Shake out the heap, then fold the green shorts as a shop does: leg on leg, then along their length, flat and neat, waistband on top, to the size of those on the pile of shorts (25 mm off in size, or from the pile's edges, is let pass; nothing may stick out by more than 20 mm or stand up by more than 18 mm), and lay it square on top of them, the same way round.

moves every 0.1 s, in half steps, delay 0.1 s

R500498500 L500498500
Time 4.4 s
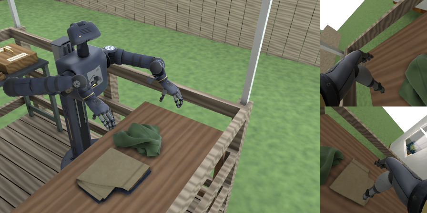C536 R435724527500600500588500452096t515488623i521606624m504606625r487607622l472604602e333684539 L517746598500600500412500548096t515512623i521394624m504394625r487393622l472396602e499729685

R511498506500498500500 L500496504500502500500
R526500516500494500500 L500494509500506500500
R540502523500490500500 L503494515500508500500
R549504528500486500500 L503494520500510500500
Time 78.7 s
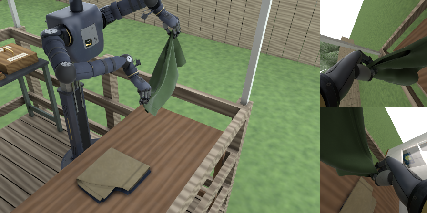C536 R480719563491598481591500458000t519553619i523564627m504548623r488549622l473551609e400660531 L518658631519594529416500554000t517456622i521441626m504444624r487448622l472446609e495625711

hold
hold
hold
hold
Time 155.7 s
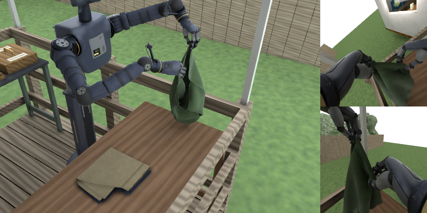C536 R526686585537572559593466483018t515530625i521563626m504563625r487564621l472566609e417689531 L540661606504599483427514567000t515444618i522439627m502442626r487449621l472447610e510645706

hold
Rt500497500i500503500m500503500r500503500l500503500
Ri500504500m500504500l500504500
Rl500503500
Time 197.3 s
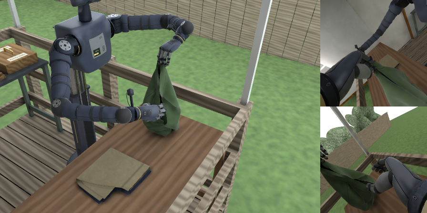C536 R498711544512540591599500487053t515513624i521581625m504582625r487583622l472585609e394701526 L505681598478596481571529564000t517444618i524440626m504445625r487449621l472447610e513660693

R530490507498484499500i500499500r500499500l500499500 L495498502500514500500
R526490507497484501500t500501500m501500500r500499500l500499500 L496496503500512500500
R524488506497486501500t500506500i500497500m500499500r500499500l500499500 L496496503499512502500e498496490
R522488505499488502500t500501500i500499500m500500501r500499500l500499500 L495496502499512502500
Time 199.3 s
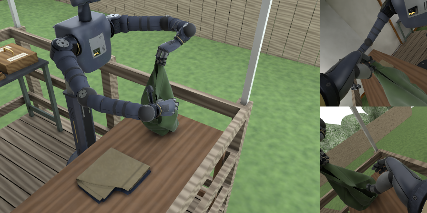C536 R509707547490543590599501511050t515515624i521579625m504580625r488580622l473582609e418693533 L503682599474595484581531549000t517444618i524440626m504445624r487449621l472447610e513660687

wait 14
R498502504m500499500
R495506504500498500500t500501500i500499500r500499500l500499500
R493508505
R495508506503498499500r500499500
R494508508503496499500m500499500r500499500
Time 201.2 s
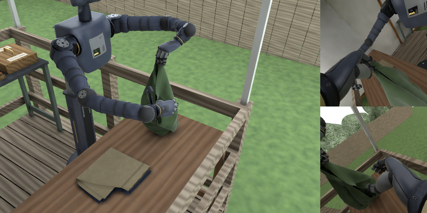C536 R508709548489543590599501512048t515515624i521579625m504579625r488579622l473581609e417694533 L503682599474595484581531549000t517444618i524440626m504445624r487449621l472447610e513660687

R493510510500496500500r500499500l500499500
R493512510t500505500i500497500m500499500r500499500
R493512510500496500500t500501500i500499500r500499500l500499500
R493512510t500505500i500497500m500498500r500499500l500499500
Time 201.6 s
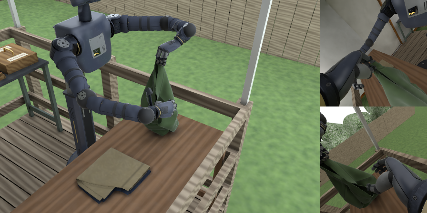C536 R507712550487542590599500514045t515518624i521577625m504578625r488579622l472580609e417696533 L503682599474595484581531549000t517444618i524440626m504445624r487449621l472447610e513660687

R492514511500496500500t500500499i500499500m500499500r500498500l500498500
R492514511500496500500t500499500m500499500l500499500
R492514511500496500500t500499500i500499500r500498500l500499500
R491514513500496500500m500499500l500499500
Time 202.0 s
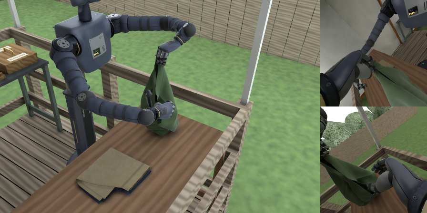C536 R505715552484542589598500517043t515518624i521576625m504577625r488577622l472579609e416698534 L503682599474595484581531549000t517444618i524440626m504445624r487449621l472447610e513660687

R490514515500496500500m499500500l500498500
R490516515500494500500t500505500i500497500m500498500r500499500
R490516515501494498500t500502500i500499500m500498500r500498500l500498500
R491516518502496501500t500507499i500496499
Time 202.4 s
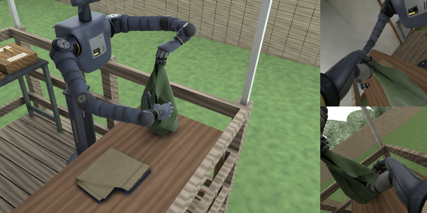C536 R503719555481542589598500521039t515520624i521574625m504575625r488576622l472577609e415701535 L503682599474595484581531549000t517444618i524440626m504445624r487449621l472447610e513660687

R490516520502496501500t499500500i500499500m500498500r500498500l500498500
R490516520500494500500t500504500i500497500m500499500l500499500
R490516520500494500500t500498500i500501500r500498500l500498500
R490514520500494500500t500504500i500498500m500499500l500499500e494508499
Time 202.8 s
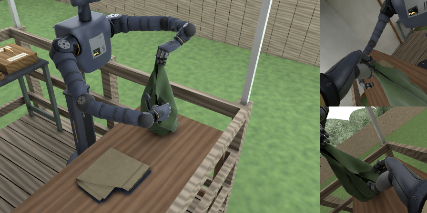C536 R501723559477541588597500525034t515523624i521571625m504573625r488573622l472575609e414704536 L503682599474595484581531549000t517444618i524440626m504445624r487449621l472447610e513660687

R490514520500494500500t500499500i500499500m500497500r500498500l500498500e493508501
R490514520500494500500t500504500i500497500m500499500e495510504
R488516523501494498500t500499500i500499500m500497500r500498500l500498500e495512504
R488516523500494500500t500505500i500498500m500499500
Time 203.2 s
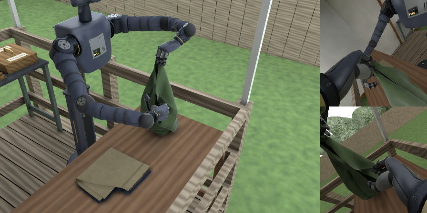C536 R498727563473541587596500529030t515525624i521569625m504572625r488571622l472573609e413706536 L503681599474595484581531549000t517444618i524440626m504445624r487449621l472447610e513661687

R488514523502494501500t500499500i500500501m500498500
R490512524i500501500
R489514526500498500500i500501500
R486514527
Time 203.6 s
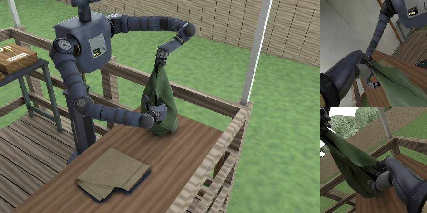C536 R496731568470540587595500532029t515525624i521569626m504570625r488570622l472572609e411709537 L503682599474595484581531549000t517444618i524440626m504445624r487449621l472447610e513661687

R487514529
R487514529
R489512530
R490510528
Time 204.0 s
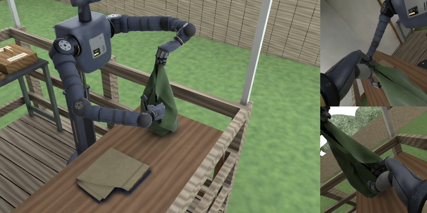C536 R493734575470540586595500533030t515524624i521570625m504569625r488570622l472572609e407712537 L503682599474595484581531549000t517444618i524440626m504445624r487449621l472447610e513661687

R491508527
R494506524
R496502521
R498496517
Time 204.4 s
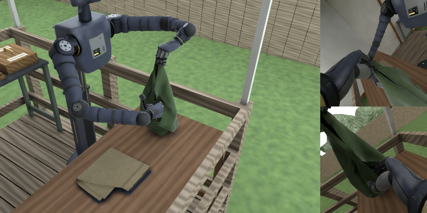C536 R492736580470540586595500533030t515524624i521570625m504569625r488570622l472572609e405714538 L503682599474595484581531549000t517444618i524440626m504445624r487449621l472447610e513661687

R499492515
R500490513
R498486512
R498482512
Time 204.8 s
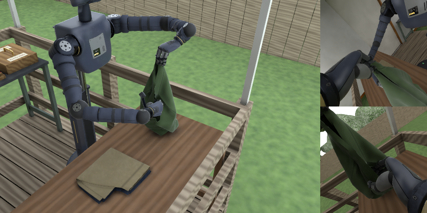C536 R492735583470540587595500533030t515524624i521570625m504569625r488570622l472572609e404715538 L503682599474595484581531549000t517444618i524440626m504445624r487449621l472447610e513661687

R501480512
R501476512
R500476509
R500474509e502490492
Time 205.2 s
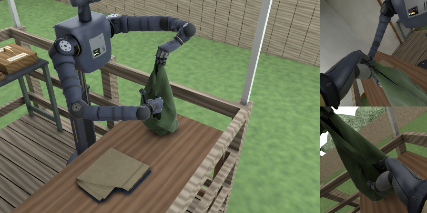C536 R492731586470540586595500533030t515524624i521570625m504569625r488570622l472572609e404714537 L503682599474595484581531549000t517444618i524440626m504445624r487449621l472447610e513661687

R500474509e502488492
R499472506
R499472506
R500472504
